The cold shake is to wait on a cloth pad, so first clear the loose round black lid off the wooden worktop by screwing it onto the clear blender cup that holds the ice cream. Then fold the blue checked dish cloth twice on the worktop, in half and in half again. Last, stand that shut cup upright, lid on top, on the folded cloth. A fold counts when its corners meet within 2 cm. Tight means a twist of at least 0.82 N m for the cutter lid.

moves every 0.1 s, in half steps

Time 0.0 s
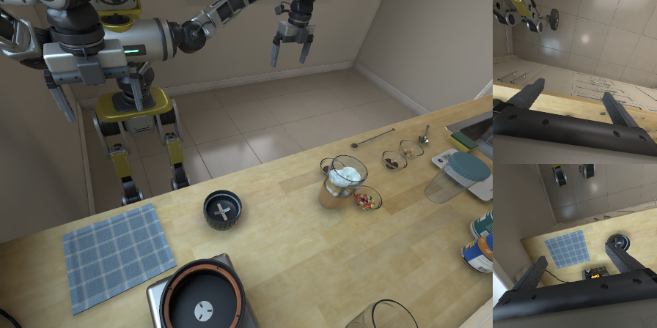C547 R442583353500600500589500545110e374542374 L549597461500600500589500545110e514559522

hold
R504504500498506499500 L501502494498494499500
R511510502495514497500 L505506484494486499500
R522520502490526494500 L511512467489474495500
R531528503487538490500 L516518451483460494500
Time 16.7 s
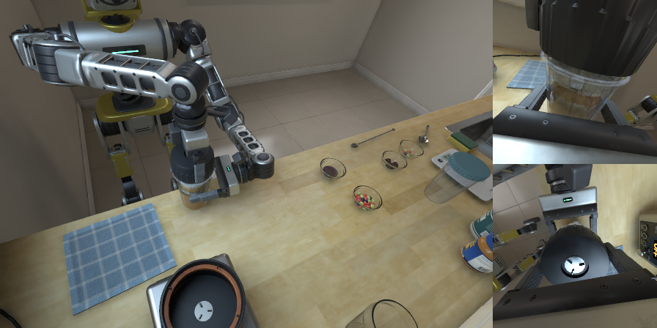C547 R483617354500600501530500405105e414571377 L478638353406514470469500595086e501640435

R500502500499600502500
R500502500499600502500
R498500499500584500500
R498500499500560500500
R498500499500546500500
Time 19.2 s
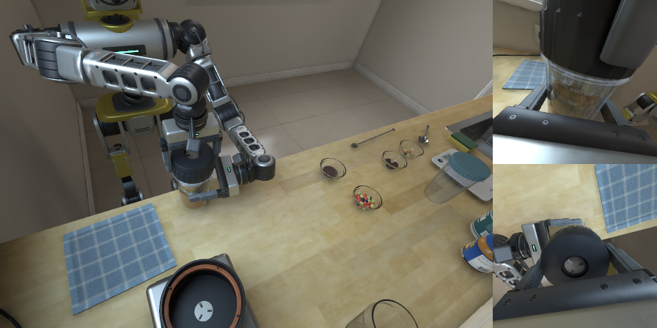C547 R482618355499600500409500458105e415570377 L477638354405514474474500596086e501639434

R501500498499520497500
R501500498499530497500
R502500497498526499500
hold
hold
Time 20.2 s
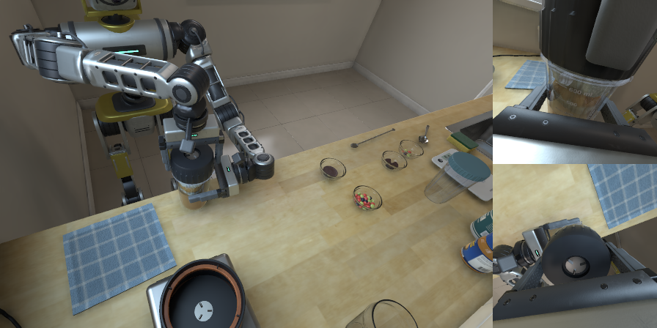C547 R483618355500600501405500470110e415571377 L477638353405514471471500596086e501640435

R498490503
R496474510498500499500
R492452516498498499500
R486430522500494500500
R470428507500492500494
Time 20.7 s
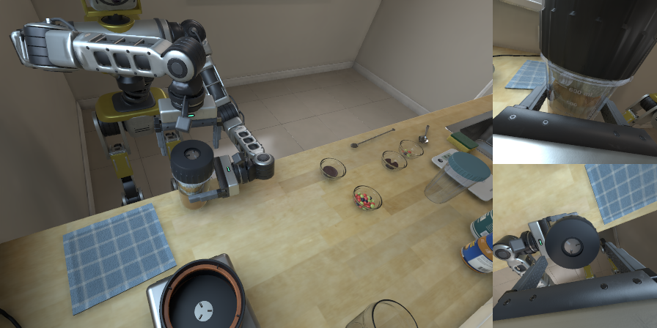C547 R480606358501600500405500468110e412565378 L477638353405514471471500596086e501640435

R440450475500492500500
R418476445502490501493
R414494433502490501500
R418504431500492500494
R420510428500492500500
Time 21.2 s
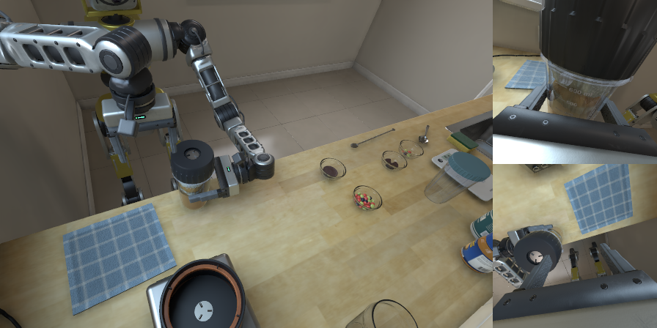C547 R459602342501600500408501461092e394560367 L477638353405514471471500596086e501640435

R421516426500490500490
R424524425499490502500
R427532425499492502485
R434538424500492500500
R437544424500492500486
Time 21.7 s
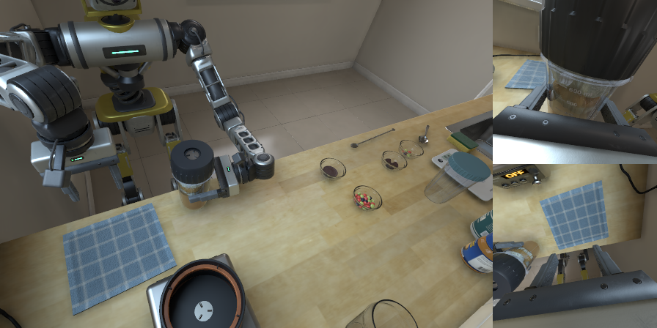C547 R441608324501600500411501454067e379565360 L477638353405514471471500596086e501640435

R441550424500492500500
R444552426500492500488
R447550430499492502500
R457542443499494502495
R470530461500496500500
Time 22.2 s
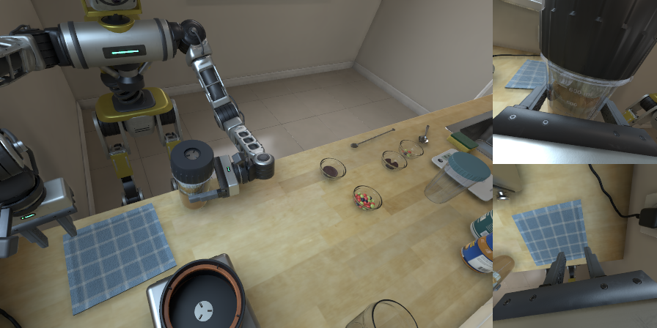C547 R426623304500600501415500447036e377574357 L477638353405514471471500596086e501640435

R483516478
R492506490
R498502496
hold
hold
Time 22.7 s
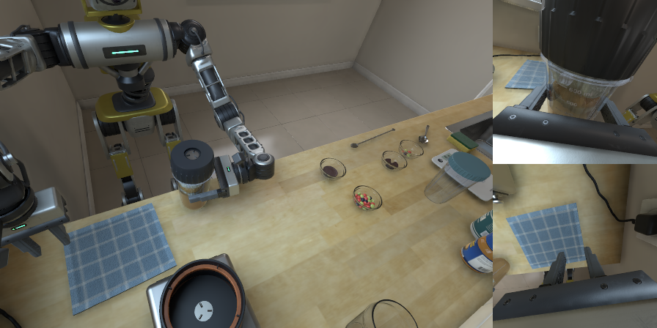C547 R424624301500600501415501447036e378576356 L477638353405514471471500596086e501640435

hold
hold
R502498501 L500496500
R502488501e499482502 L500488500e500490500
R500472500e497466501 L500470500e500472500
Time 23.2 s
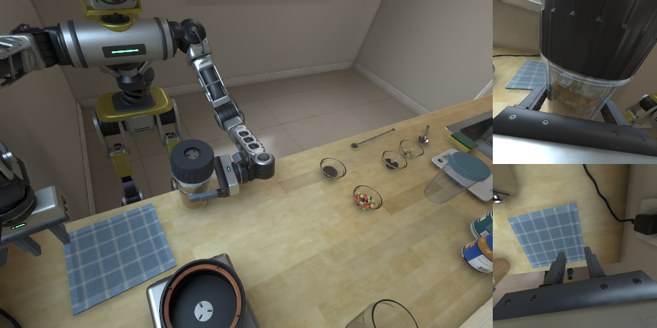C547 R424622301500600501415500447036e378575356 L478636353405514471471500596086e501639435

R499458502e497456501 L499454502e500458500
R499452502e498454499 L499448502e500454500
R500454500e500454500 L500450500e500454500
R500462500e498458499 L502458501e500456500
R500476500e498474499 L500472500e500472500
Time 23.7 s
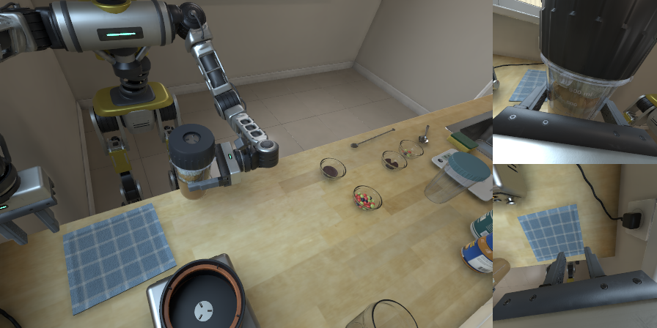C547 R424611302500600501415500447036e378563356 L478624353405514471471500596086e501627435

hold
hold
hold
hold
R499498502
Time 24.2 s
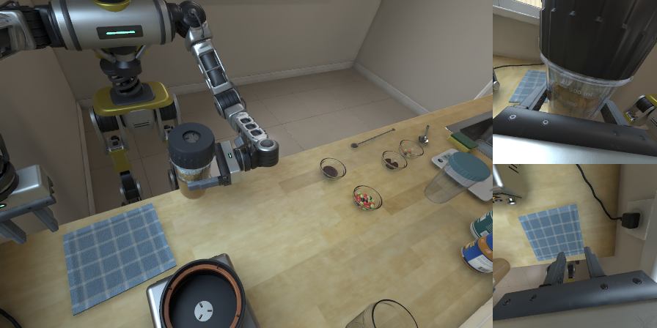C547 R424610302500600501415500447036e378562356 L477624353405514471471500596086e501626435

hold
Re501486505
Re505478508
Re505480508
Re507482507
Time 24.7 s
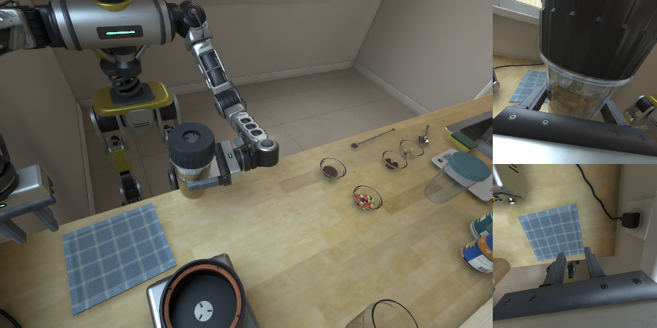C547 R424610302500600501415500447036e379558357 L477624353405514471471500596086e501626434

Re508480510
Re511480509
Re511482509
Re511484509
hold
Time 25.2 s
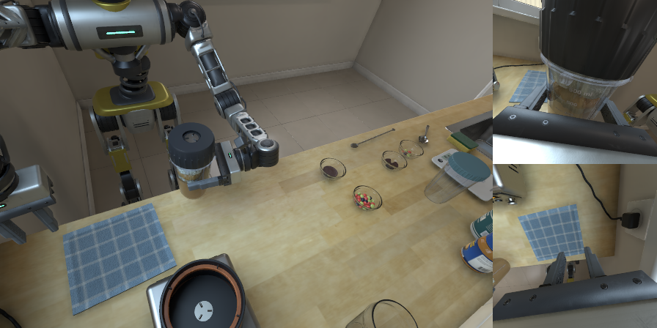C547 R424611302500600501415500447036e382553360 L477624353405514471471500596086e501626434

hold
hold
R499516502 L510502506
R496536502499500502500 L523508512499496502500
R493560503e475526487 L539514517499494502500
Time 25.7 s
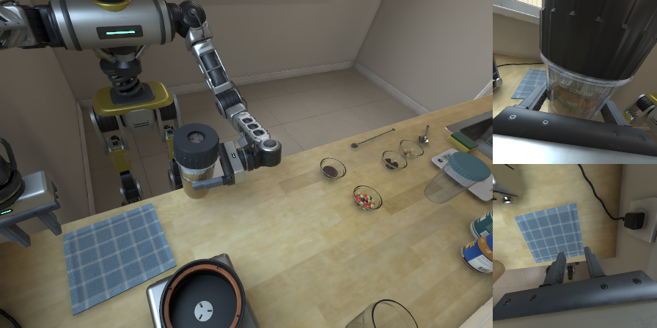C547 R424616302499600500415500447036e381554359 L481626355406514469469500595086e502626436

R492578505498502499500e467542477 L544520520500494500500
R492594505e469554478 L536522517500496500500
R492598505498502499500e475556483 L523526512500498500500
R495588504e487552487 L515528507500498500500
R496576502500502500500e494546494 L509530505
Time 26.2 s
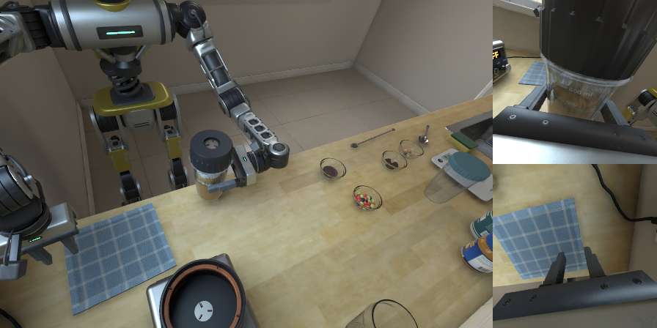C547 R422638303500600500415500448036e374567355 L488632358407514467466500594086e504627439

R496568502500502500500 L505528503
R497562501 L502524501
R497550501
R499536502 L499500502
R500520500 L499498502
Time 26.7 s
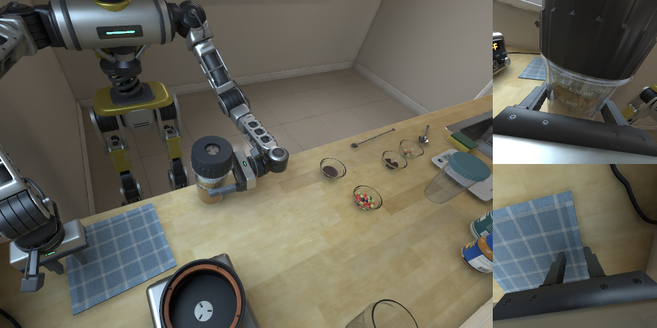C547 R422654303500600500414500449036e375576354 L489638358407514466466500594086e504627439

R500508500
hold
hold
R500500500
hold
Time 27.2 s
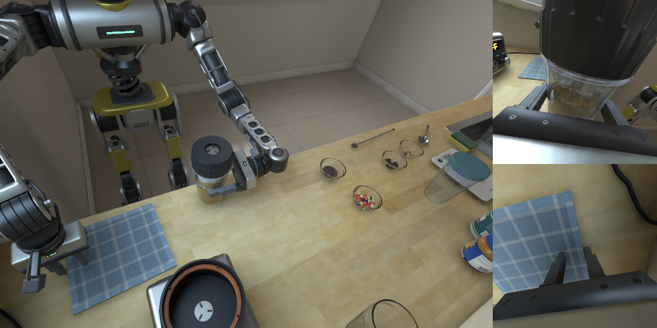C547 R422655303500600500414500449036e376577354 L489638358407514466466500594086e504627439

hold
Re508488502
Re512482503
Re514480504
Re518480504
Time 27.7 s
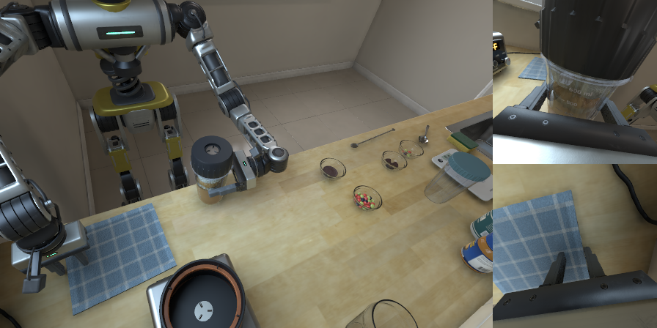C547 R422655303500600500414500449036e378574355 L489638358407514466466500594086e504628439

Re522478506
Re517482506
hold
Re508494502
hold
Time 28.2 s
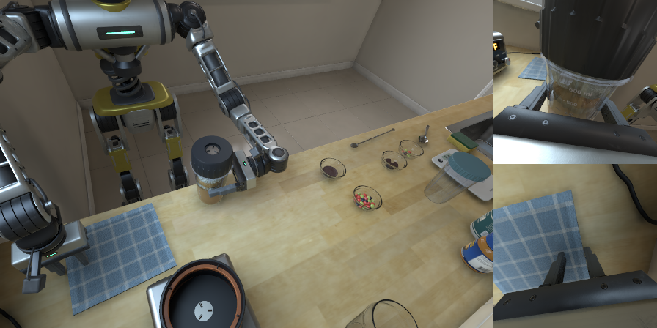C547 R422655303500600500414500449036e382570356 L489638358407514466466500594086e504628439

hold
hold
hold
R497512501505500503500
R496520500509500505500
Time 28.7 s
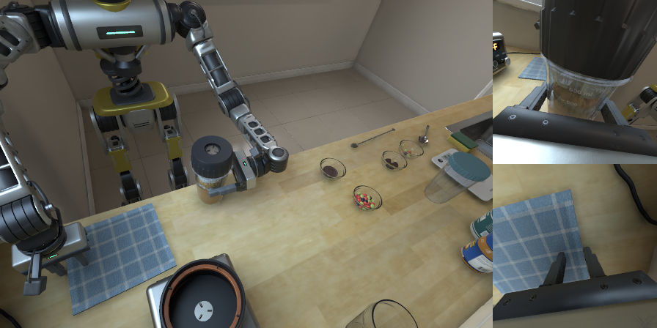C547 R421656303498600502414500449036e383572356 L489638358407514466466500594086e504627439

R498514499507500504500
R500500500502500501497
R500498500500500500509
R498500499
hold
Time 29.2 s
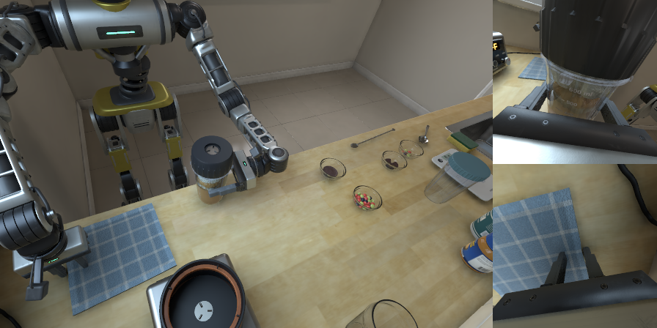C547 R421657303497600504414500449033e385576356 L489638358407514466466500594086e504627439

R500502500
hold
hold
hold
hold
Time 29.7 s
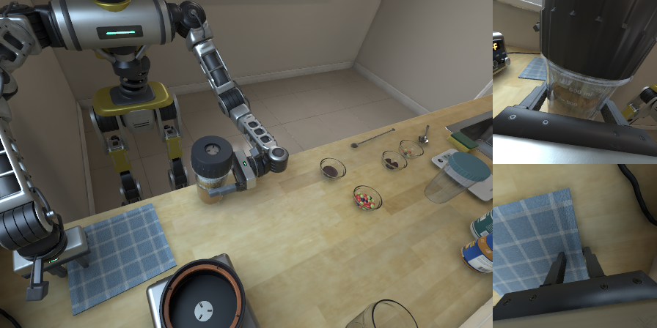C547 R421657303497600504414500449034e385576356 L489638358407514466466500594086e504627439

hold
R501502503
R501504503500502500500
hold
R502504501502500501490
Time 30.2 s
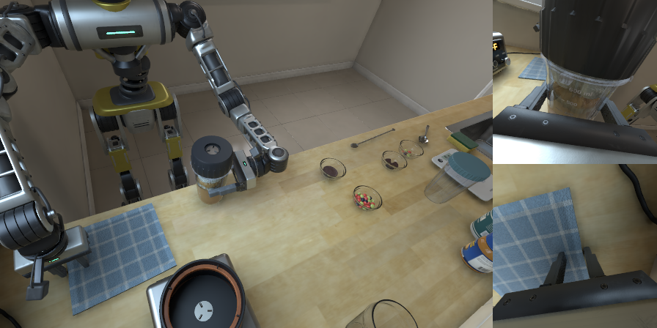C547 R421657303498600504414500449035e385576356 L489638358407514466466500594086e504627439

R503504502502500501490
R504504505500500500490
R506504506
R504504505500500500492
R507504504
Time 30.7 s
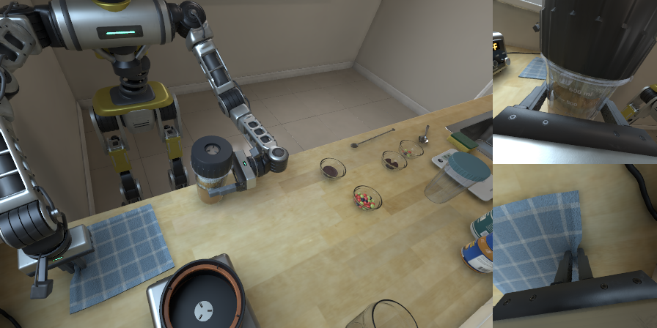C547 R423657304498600504414500449012e386576356 L489638358407514466466500594086e504627439

R505504503500500500496
R506504506
R506504506
R506506506
R506506506
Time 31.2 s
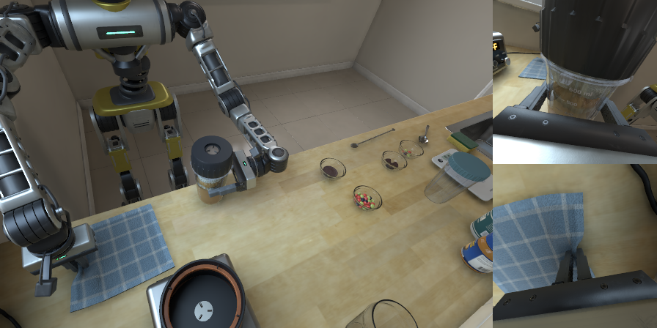C547 R424657304498600504414500449009e386576357 L489638358407514466466500594086e504627439

hold
hold
hold
R503488502502500501500
R506472506e495492497
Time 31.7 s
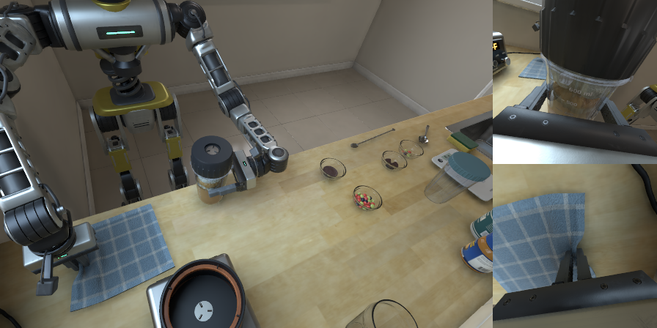C547 R425656305497600505414500449009e387575357 L489638358407514466466500594086e504627439

R512450507502500501500e488480497 Le500500500
R515434509e484470500
R528430515498500499500e487462502
R538440526495500497500e489468498
R549446530495500497500e496476502
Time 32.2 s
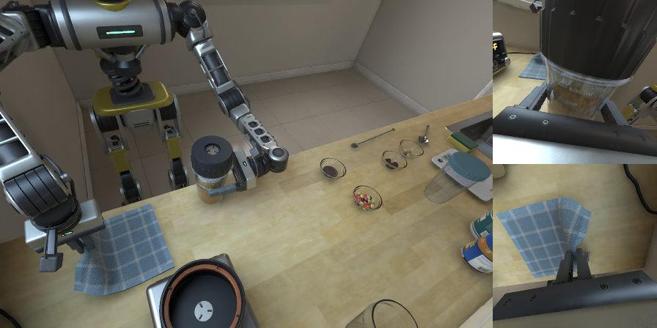C547 R432639309498600503414500449009e383567356 L489638358407514466466500594086e504627439

R557458533495500497500e510482506
R564480537
R567500541498500499500
R563522539
R556536532
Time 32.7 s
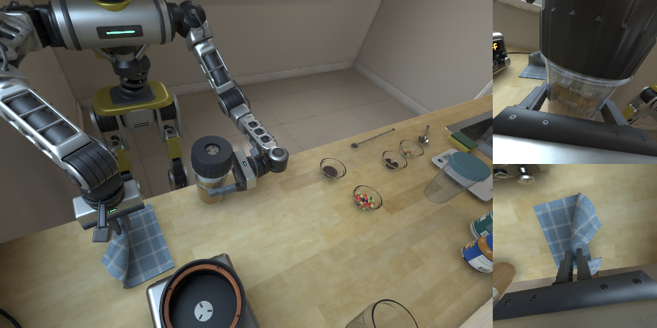C547 R449638319499600501414500449009e391566359 L489638358407514466466500594086e504627439

R546548528
R536554525
R527554517
R517548510
R510542506
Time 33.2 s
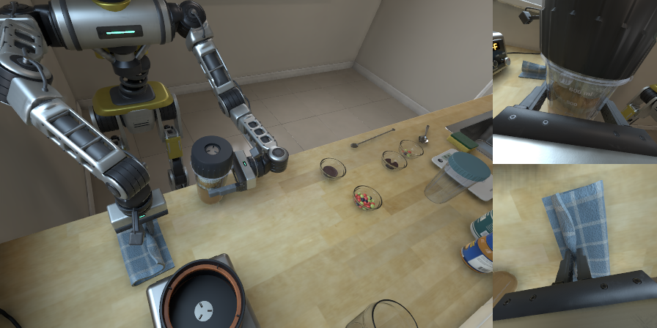C547 R457652324499600501414500449009e400576362 L489638358407514466466500594086e504627439

R505534503
R502520501
R498506499
hold
hold
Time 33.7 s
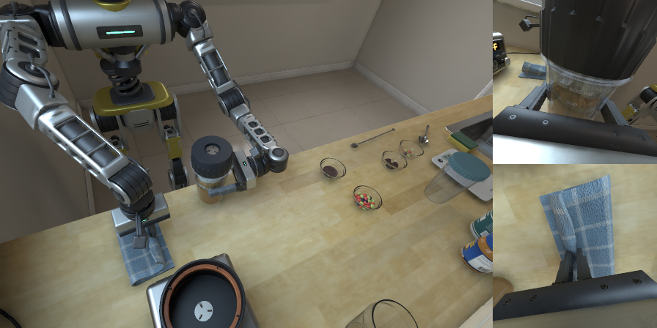C547 R458656324499600501414500449009e401579363 L489638358407514466466500594086e504627439

hold
hold
hold
R496494500
R490490496
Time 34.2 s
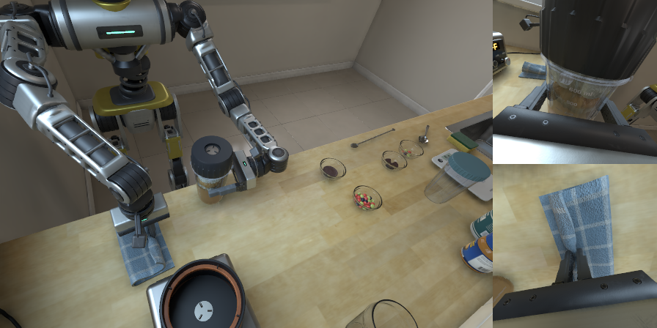C547 R457655324499600501414500449009e401579363 L489638358407514466466500594086e504627439

R488498493
R491508495500500500513
R495508497
hold
hold
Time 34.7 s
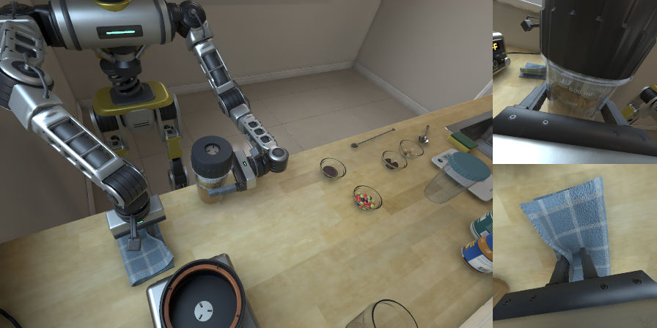C547 R456656323499600501414500449022e399579362 L489638358407514466466500594086e504627439

R501500503500500500518
R510498506
R519496511500500500518
R524494515
R522490514
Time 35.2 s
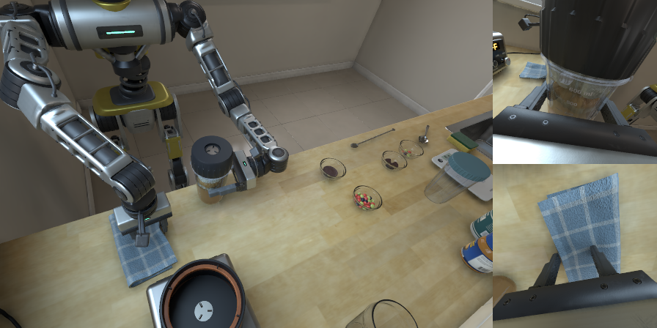C547 R459655325499600501414500449058e402579363 L489638358407514466466500594086e504627439

R522486514
R520482513
R520478513
R519472511
R514468508
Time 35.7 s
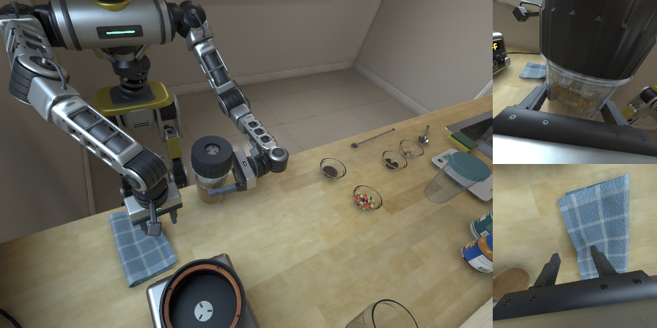C547 R465649329499600501414500449058e406577366 L489638358407514466466500594086e504627439

R507464504
R500452504498510499500
R493444507498522499496
R485456509499540497500
R477478511498556496496e462454486
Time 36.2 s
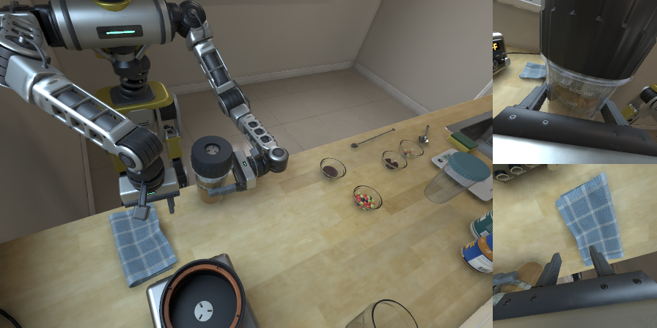C547 R463637330501600499405501470050e402568364 L489638358407514466466500594086e504627439

R469490512498562496500
R467494512498564496497e456470485
R468496511498564496500e456476487
R470496510499564495497
R469496512499564495500e462474493
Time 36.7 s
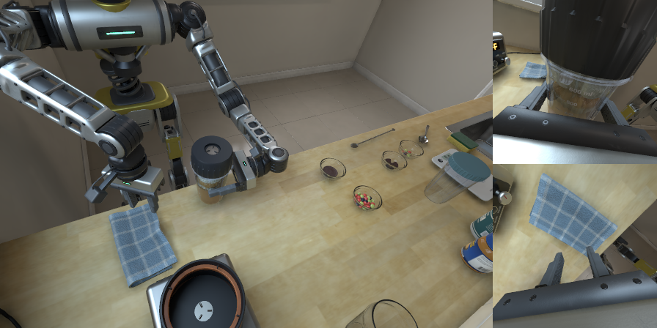C547 R455636333504600495404505529044e390558361 L489638358407514466466500594086e504628439

R469496512499564495496e460482492
R468496511499562495500e462484493
R469496509499562495497e462490493
R470496510499560495500e465488495
R475496510499554495500
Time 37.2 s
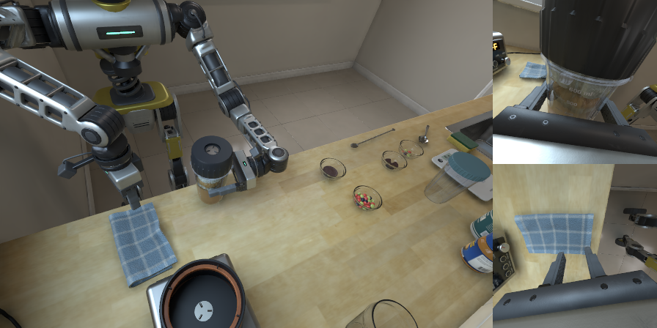C547 R447635336506599491435510576037e380554359 L489638358407514466466500594086e504627439

R481498507500540496500
R488498504499524497500
R493500503500512500500
R497500501500506500500
hold
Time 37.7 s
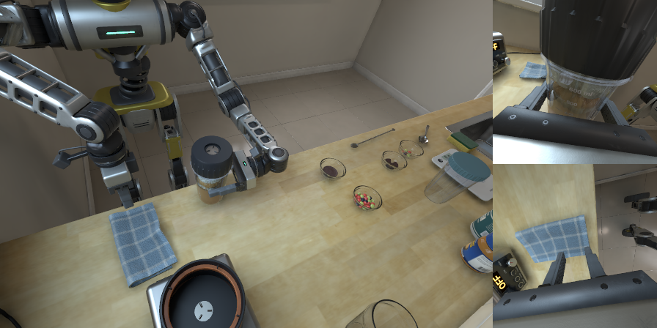C547 R444635337506599490450512586037e377552359 L489638358407514466466500594086e504627439

hold
hold
R503500499500490500500
R508502495501480503500
R514506492501466505500
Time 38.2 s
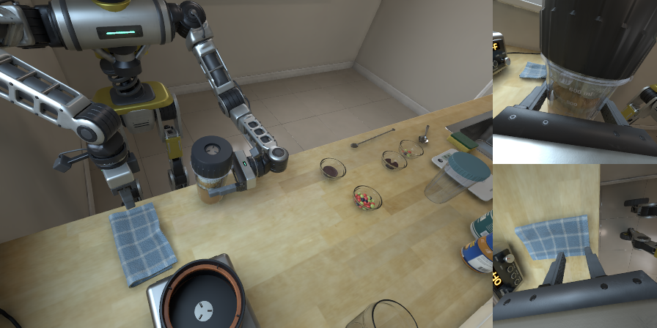C547 R446635336505599491441511580037e378552359 L489638358407514466466500594086e504627439

R521510489501452505500
R523510486501442505500
R523510486501438505500
R526510485501436505500
R526510485501436505500
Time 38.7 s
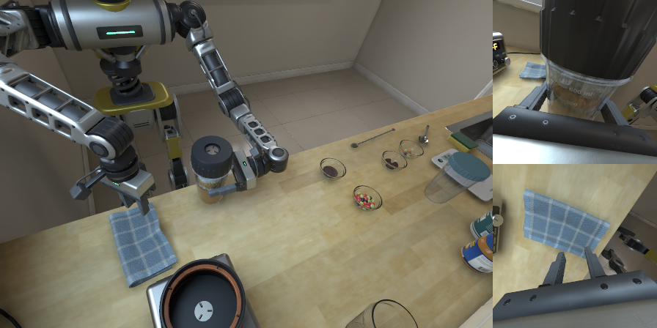C547 R452638332504600495407505536037e384561358 L489638358407514466466500594086e504627439

R526510485501436505500
R524512484501436505500
R524514484502436504500
R526516485502436504500
R526520485501438503500
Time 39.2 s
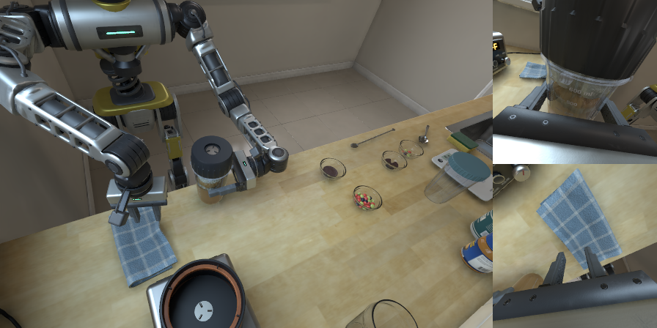C547 R458641328501600499401501484037e394570360 L489638358407514466466500594086e504627439

R524526487501440503500
R520536491502452501500
R515546495500468500500
R508544498498484499500
R504534500
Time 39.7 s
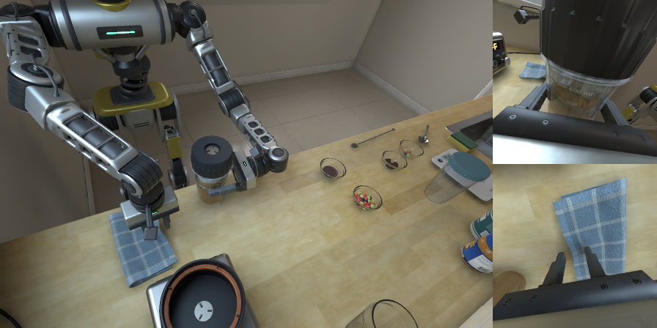C547 R463652326500600500414500448037e403580364 L489638358407514466466500594086e504627439

R502520501498500499500
hold
hold
R498500499
hold
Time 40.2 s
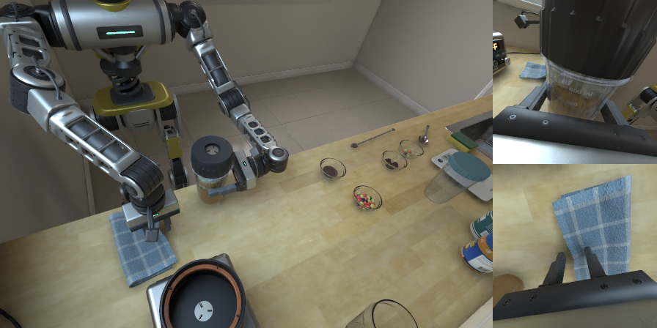C547 R463654326501600499414500448037e404582365 L489638358407514466466500594086e504627439

R500500500
hold
hold
R500510500498500499500
R500520500
